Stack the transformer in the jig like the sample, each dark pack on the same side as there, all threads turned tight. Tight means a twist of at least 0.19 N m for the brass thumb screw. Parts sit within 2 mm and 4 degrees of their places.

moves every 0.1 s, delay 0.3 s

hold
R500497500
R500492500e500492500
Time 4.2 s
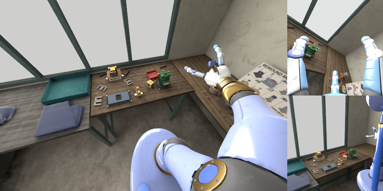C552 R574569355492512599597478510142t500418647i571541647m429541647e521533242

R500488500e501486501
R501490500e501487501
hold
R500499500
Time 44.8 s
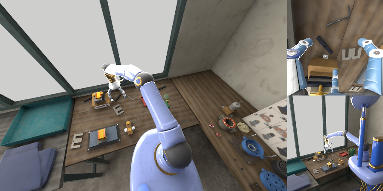C552 R445666386511599494504493400127t500429646i562536646m438536646e499584339

hold
hold
R500500500
R500500500
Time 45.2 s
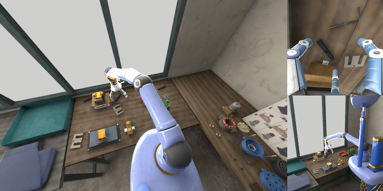C552 R446673388511599495509494401127t500429646i562536646m438536646e498589340

R500501500
R500504500
R500509500
R501514501
R502518501499500499500
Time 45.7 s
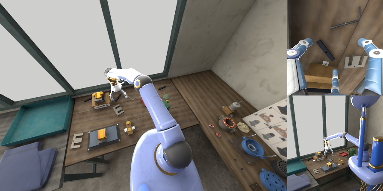C552 R446674388511599495509494401127t500429646i562536646m438536646e498589340

R501517501
R500513500t500502500i497498500m503498500
R500508500t500508500i492495500m508495500
R500505500t500511500i489494500m511493500
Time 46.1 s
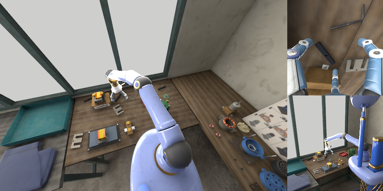C552 R446679389512599494509493401127t500429646i562536646m438536646e497592341

Rt500510500i489494500m511493500
R500502498t500509500i489494500m498501500
Rt500495501i489494500
Rt500496501i494496501m501498501
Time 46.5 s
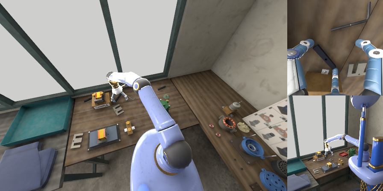C552 R446683389512599495509494401113t500434646i555532646m445532646e496595341

Rt500501501i498499500m508494501
Rt500509500i494496499m516490500
Rt500513500i490494498m519489499
Ri491495499m515490499
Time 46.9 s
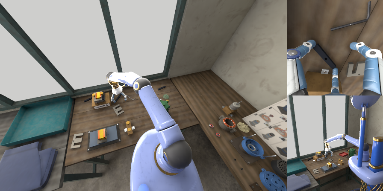C552 R446683389512599495509494401104t500435647i543525647m444532646e496594341

Rt500514500i493496499m514487499
Rm511486500
R500499499m510485500
R500495499
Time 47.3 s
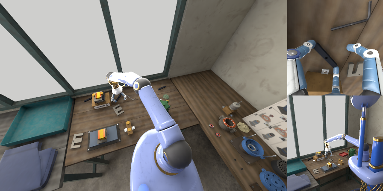C552 R446684389512599495509494401092t500436646i535521645m453532646e496595341

R500486500m511483499
R501477500
R501474500
R500478500
